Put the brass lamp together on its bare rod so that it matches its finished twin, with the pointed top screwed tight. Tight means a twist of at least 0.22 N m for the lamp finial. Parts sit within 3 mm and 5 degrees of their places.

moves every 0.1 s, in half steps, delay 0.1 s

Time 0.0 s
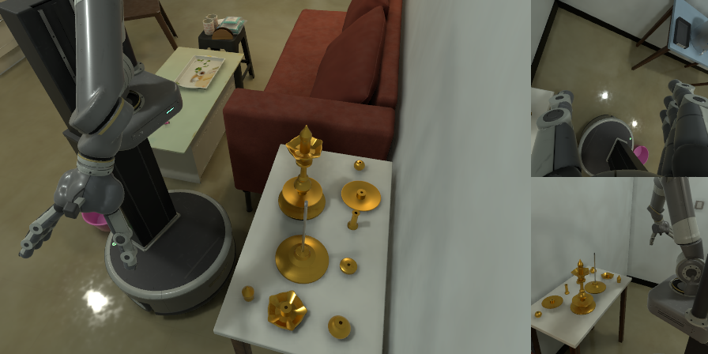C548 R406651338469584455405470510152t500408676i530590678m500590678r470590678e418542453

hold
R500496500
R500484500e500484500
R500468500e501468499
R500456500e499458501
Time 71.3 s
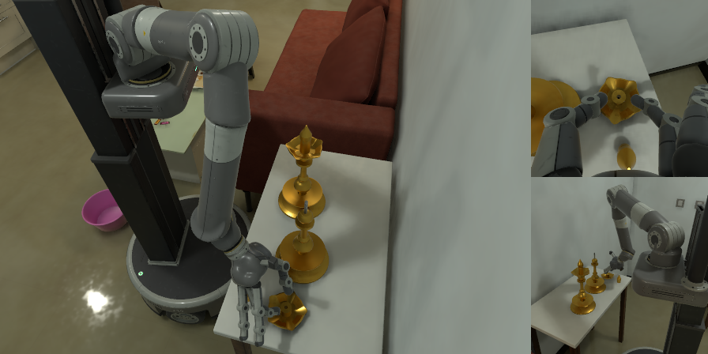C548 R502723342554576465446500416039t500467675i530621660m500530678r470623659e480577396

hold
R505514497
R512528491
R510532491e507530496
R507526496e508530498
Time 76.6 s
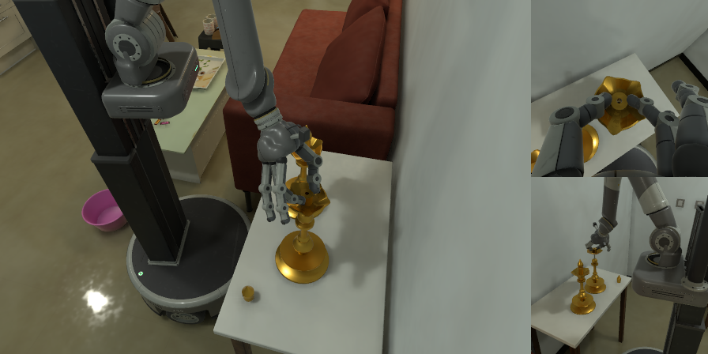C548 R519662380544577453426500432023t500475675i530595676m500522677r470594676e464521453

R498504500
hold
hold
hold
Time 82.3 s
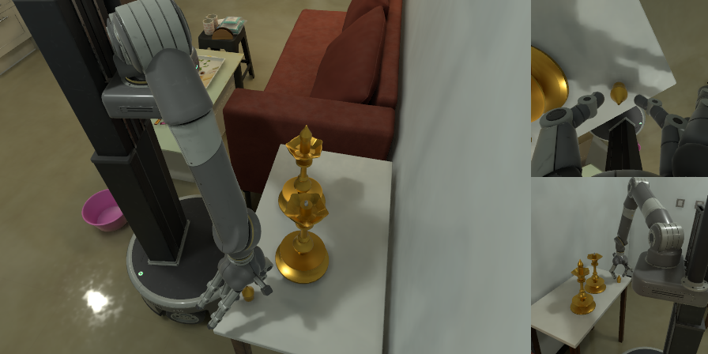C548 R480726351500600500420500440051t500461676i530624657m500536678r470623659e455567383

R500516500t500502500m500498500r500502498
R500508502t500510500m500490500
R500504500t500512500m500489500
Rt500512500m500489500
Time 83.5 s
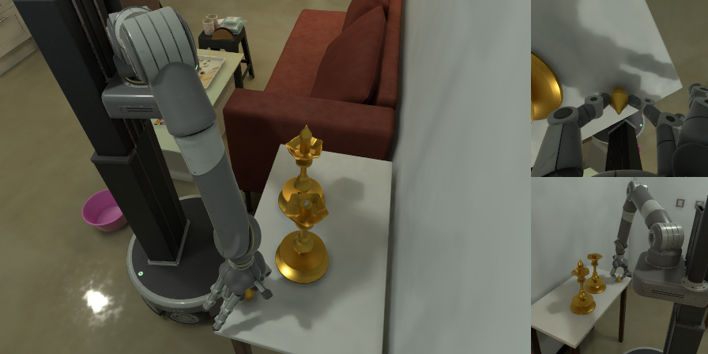C548 R480730351500600500420500440027t500473675i530612667m500523677r470608670e456570382

R500442502500496500500i500492505e480454513
R501420504500494500500i500492505r500502498e478438521
R505404505500488500500i500492505
R508398508502484502500i500492504
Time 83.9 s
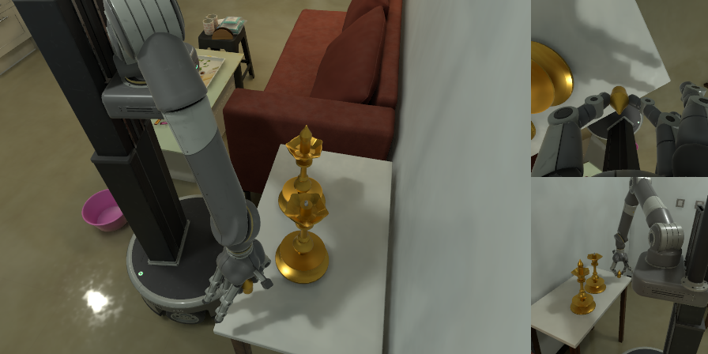C548 R480716351500600499423500437027t500473675i530604672m500523677r470603673e452561385

R509396512502480502500
R512396516500476500500
R517396519500474500500i500497501
R521398522502472502500e467442542
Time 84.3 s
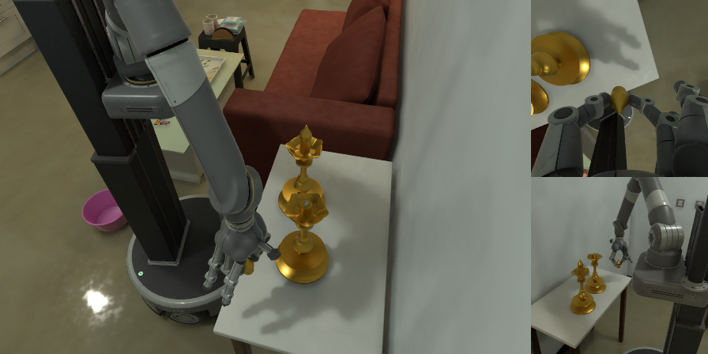C548 R483693354500600499434499425027t500473675i530597675m500523677r470602674e447544395

R526400523502470502500
R533404527502468500500
R544410533502468500500
R554416537502468502500
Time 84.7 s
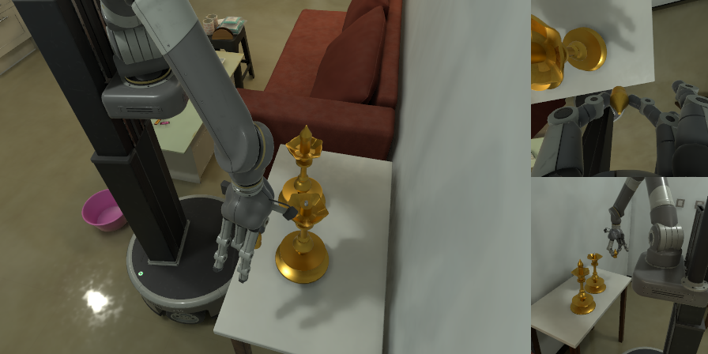C548 R491669361500600499456500410027t500473675i530595676m500523677r470602674e440529408

R563426541502468502500
R572438547500468500500
R579452550500468500500
R581466549502470500500e522502507
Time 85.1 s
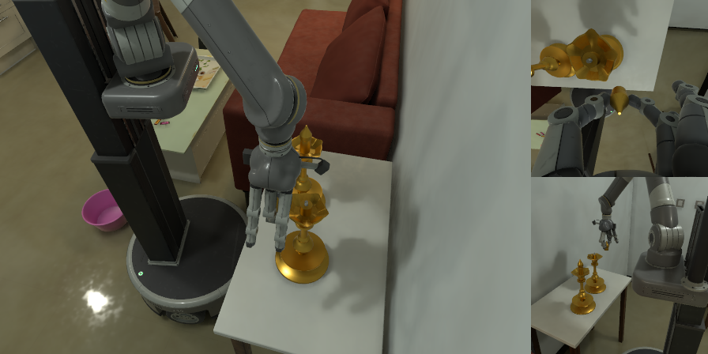C548 R504656370500600499477499403027t500473675i530595676m500523677r470602674e441525415

R571486541502476500500e524510497
R554502531500482500500
R533514521500490500500
R519516512502496498500
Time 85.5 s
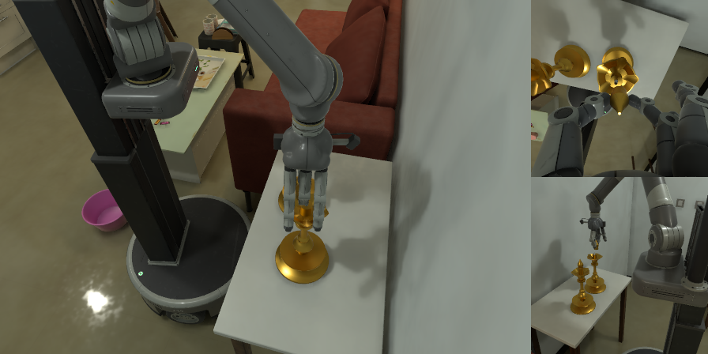C548 R518655378500600500494500400027t500473675i530595676m500523677r470602674e447526416

R507516505502498498500
R500512500
hold
R500500502
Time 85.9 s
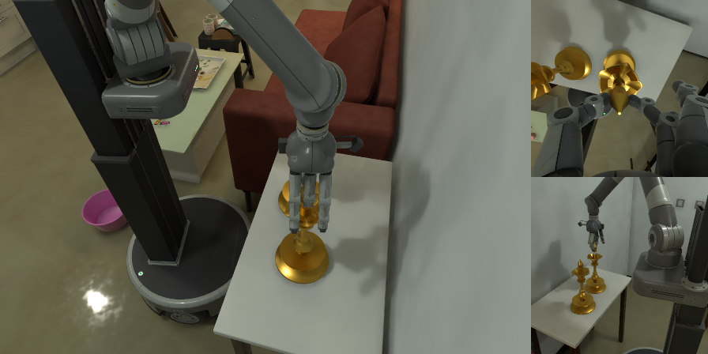C548 R519658379500600500495500400027t500473675i530595676m500523677r470602674e449528414

hold
hold
R500506500
R500510500
R498512500
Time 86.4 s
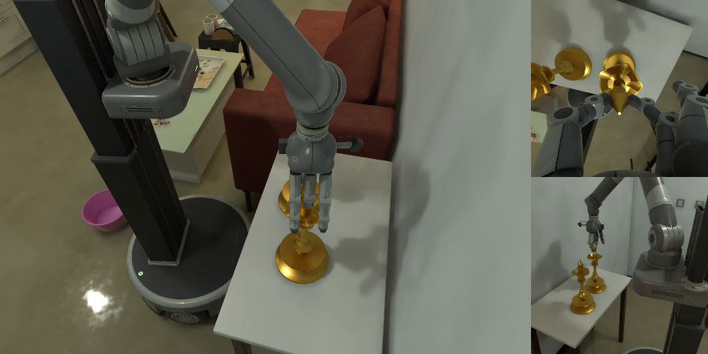C548 R519659379500600500495500400027t500473675i530595676m500523677r470602674e450529414

R498510500
R500508500
R500506500
R500504500
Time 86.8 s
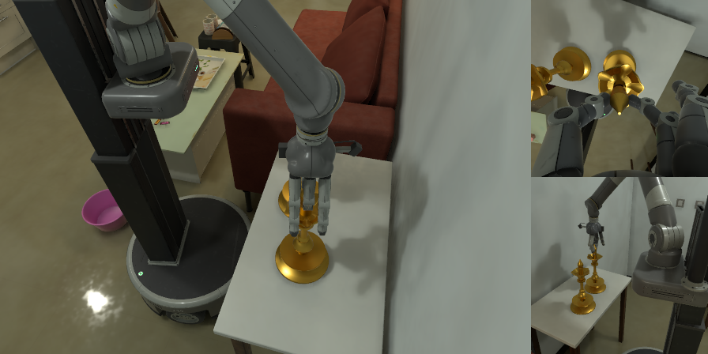C548 R519662379500600501495501400027t500473675i530595676m500523677r470602674e451530413

hold
hold
hold
R500498500
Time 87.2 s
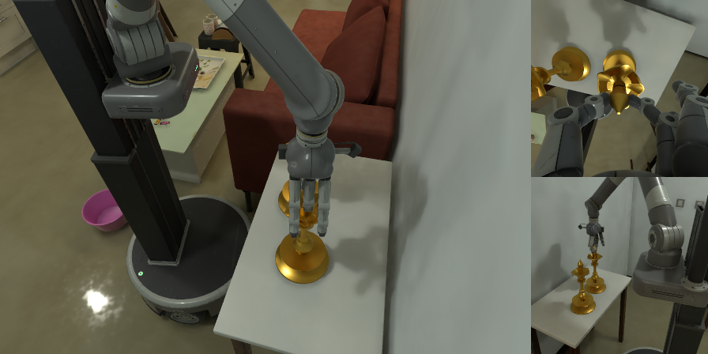C548 R519662379500600500495500400027t500473675i530595676m500523677r470602674e451530413

R500500500500506500500
R500500500500546500500
R500500500500586500500e516498517
R500500500500602500500
R500500500500606500500
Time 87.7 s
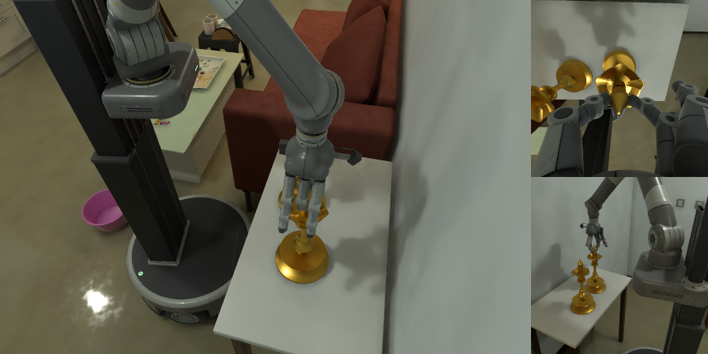C548 R519662379500600500461500408027t500473675i530595676m500523677r470602674e453529415

R500500500500606500500
R500500500500606500500e519498520
R502500500500606500500
R502500500500606500500
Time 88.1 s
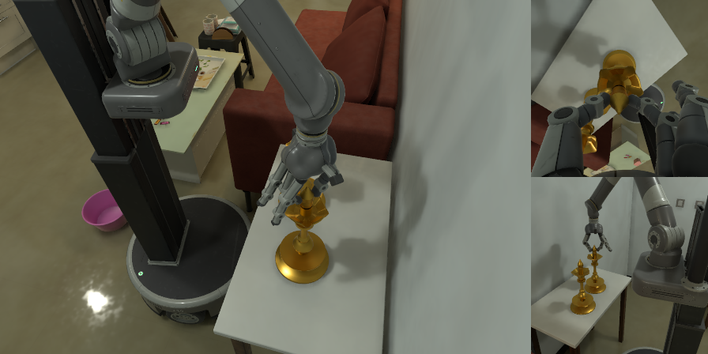C548 R519662379500600500403500476027t500473675i530595676m500523677r470602674e458528422

R502500500500604500500
R502502500500598500500t500515495m500477491r500505497e517500519
R502502500500564500500t500505499m500492498r500502499
R502502500500526500500t500499500m500501500r500501500
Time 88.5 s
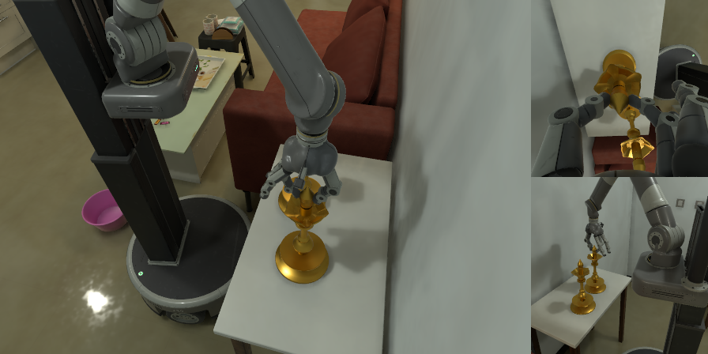C548 R519663379500600500410500544027t500473675i530595676m500524677r470602674e462528426

Rt500497500m500501500
Rt500496500m500502500
Rt500496500m500502500r500498501
Ri500505497m500503500r500503499
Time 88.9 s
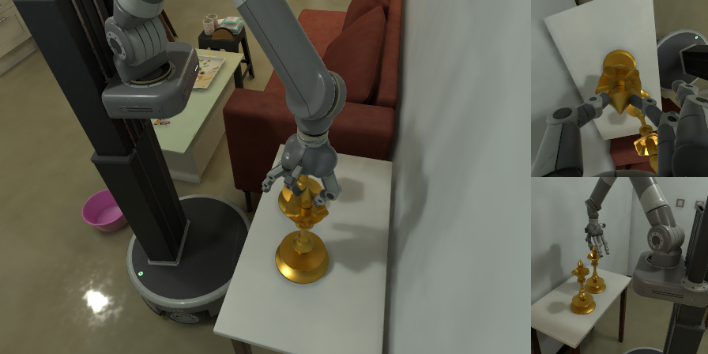C548 R519663379500600500416500554032t500471675i530595676m500527678r470602674e463528427

R498500500500492500500
R498500500500454500500i500508496r500506496
R500500500500414500500t500499500i500515491m500501500r500509494
R500500500500398500500i500518489m500501500r500515489
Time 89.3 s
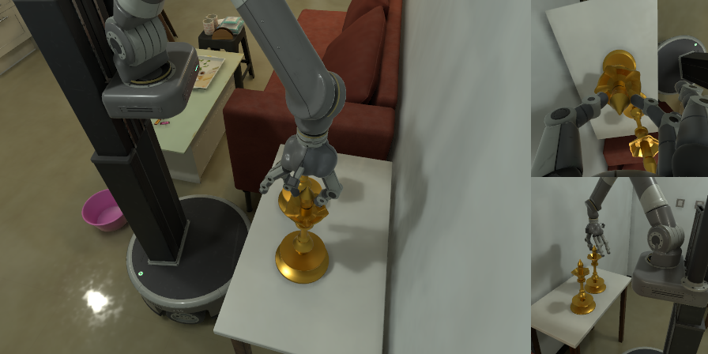C548 R519663379500600500409500540038t500468675i530600673m500530678r470605672e462528426

R500500500500394500500t500499500i500517489e475502473
R498500500500394500500i500512491r500507495
R498500498502396500500i500507494r500505496
R500500500502396500500r500505495
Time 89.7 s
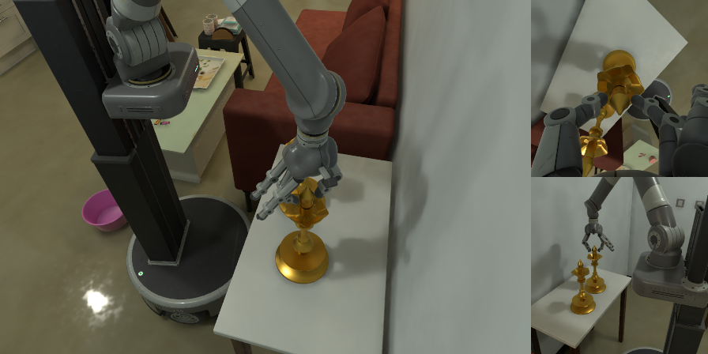C548 R519663379499600500408499461039t500468675i530620661m500530678r470618663e457529420

R502500500500394500500i500503498r500506495e477504470
R500500500500394500500r500505496
R500500500502396500500
R500500500502396500500
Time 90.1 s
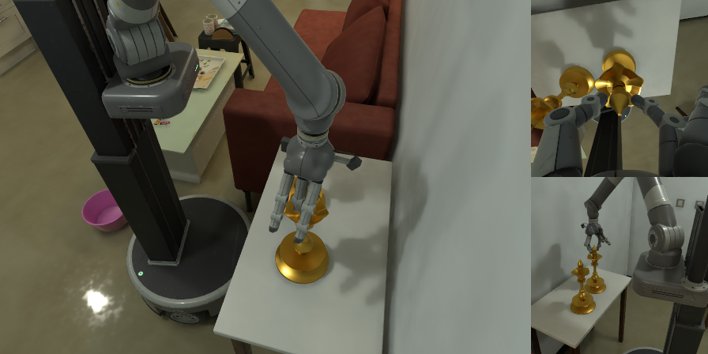C548 R519663379500600500466499406040t500467675i530625657m500530678r470622660e453530414

R500500500500396500500r500501499
R500500500500396500500e477510472
R500500500502396500500
R500500498502396500500
